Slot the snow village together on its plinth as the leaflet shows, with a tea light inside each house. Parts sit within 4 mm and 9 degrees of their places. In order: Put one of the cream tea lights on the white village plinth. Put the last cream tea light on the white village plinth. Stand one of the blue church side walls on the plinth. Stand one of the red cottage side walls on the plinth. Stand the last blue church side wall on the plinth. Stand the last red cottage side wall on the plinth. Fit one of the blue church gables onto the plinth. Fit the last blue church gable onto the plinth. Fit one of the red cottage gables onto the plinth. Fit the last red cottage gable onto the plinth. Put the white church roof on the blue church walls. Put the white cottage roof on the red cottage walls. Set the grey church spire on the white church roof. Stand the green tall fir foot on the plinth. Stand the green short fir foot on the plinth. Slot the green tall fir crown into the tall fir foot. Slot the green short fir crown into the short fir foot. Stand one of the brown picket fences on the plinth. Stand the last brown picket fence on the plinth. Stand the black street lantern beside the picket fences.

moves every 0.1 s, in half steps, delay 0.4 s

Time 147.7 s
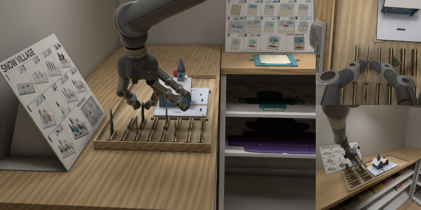C517 R487608602505592539599500488009t500482676i530624657m500515678r470625657e574506564

Rt500506499m500495500
Rt500506499m500495500
Rt500506500m500495500
R500498500t500505498m500493497r500499501
R500490500t500515493i500497503m500476488r500495505
R500478500500502500500t500524486i500493506m500462476r500493506
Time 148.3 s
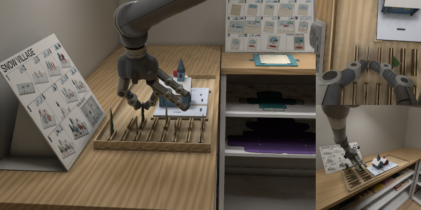C517 R487608602505592539599500488002t500487676i530624657m500511678r470625657e574506564

R500470500500508500500t500527484i500491508m500459472r500493506
R499466502502516501500t500527484i500492506m500458472r500491507
R501464506503526499500t500526485i500492506r500493505
R504464505502532497500i500493505
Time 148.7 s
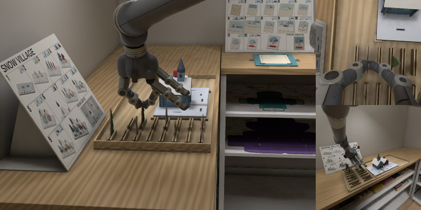C517 R487606602505592539599500488000t500489675i530622660m500509678r470621661e575505564

R507466512501534496500r500498501
R510468517501536496500
R515472520502536497500
R518478520501536498500
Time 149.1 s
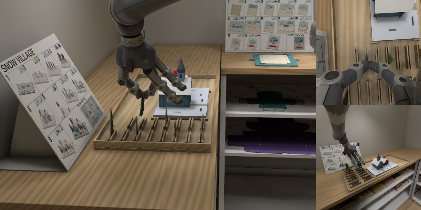C517 R488598602512592538595500470000t500490675i530608670m500509677r470608670e573503568

R520482524499536497500
R521484526501536496500i500502499r500504497
R523490530501536496500
R524494529501536496500
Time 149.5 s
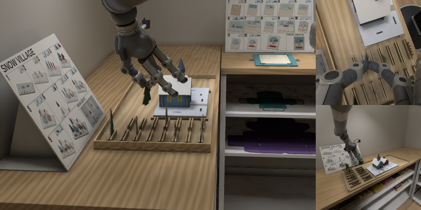C517 R491592606524591534584499445000t500490675i530606672m500509677r470604673e569501573

R524496529499536494500
R523498530498536496500
R523500530499536497500
R526502530499534497500
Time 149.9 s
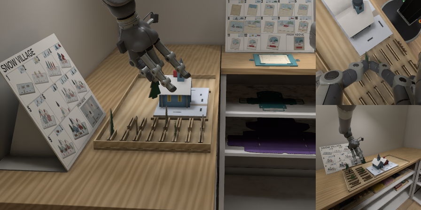C517 R496589612534590526566497425000t500490675i530607671m500509677r470602674e566499578

R525508527499534497500
R522512527498536496500
R521516526498536496500
R519520525499536497500
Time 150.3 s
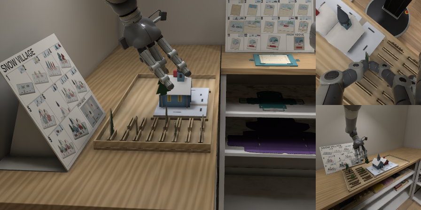C517 R502589618542590515543495410000t500490675i530608670m500509677r470602674e564497584

R517528521499536497500
R513532516497534498500
R508534513497534498500
R506534509499534497500
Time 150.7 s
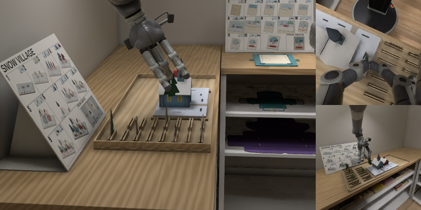C517 R506593623546589503517494402000t500490675i530608670m500509677r470602674e561496589

R502528504498524499500
R502520501498512499500
R502510501500506500500
hold
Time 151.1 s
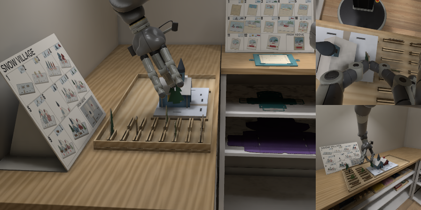C517 R509600626547588489490493401000t500490675i530608670m500509677r470602674e557499595

hold
R498504503496502499500
R497508505493506500500
R498510506
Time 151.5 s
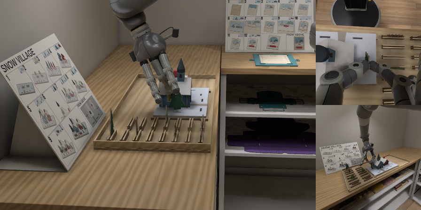C517 R509603626547587486484493402000t500490675i530608670m500509677r470602674e557500596

R499508502497502501500
R501506498
R500506500
R506506499501500506500
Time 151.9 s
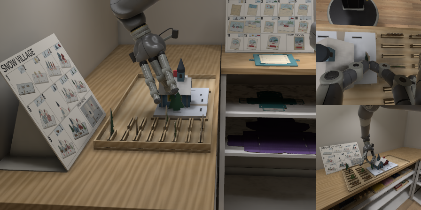C517 R508604627546587482481489402000t500490675i530608670m500509677r470602674e555500599

R508504498502500511500
R511504498501500513500
R507506500502500511500
R504506501503500507500
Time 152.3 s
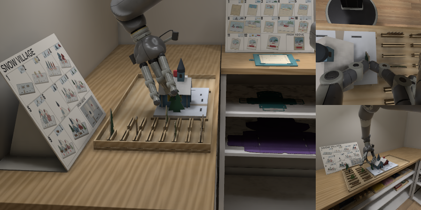C517 R509606627545587481481489402000t500490675i530608670m500509677r470602674e556500598

hold
hold
hold
Rt500513494m500476488r500503498
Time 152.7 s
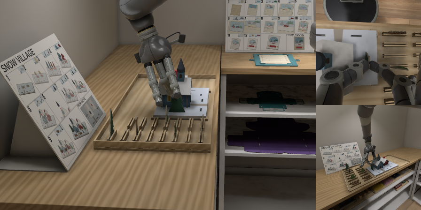C517 R510607626538591482482489402000t500490675i530608670m500509677r470602674e559498593

R500500500t500501500m500499500r500501500
Rt500498500m500501500
Rt500497500m500502500
Rt500496499m500502499
Rt500494500i500505497m500504500r500507496
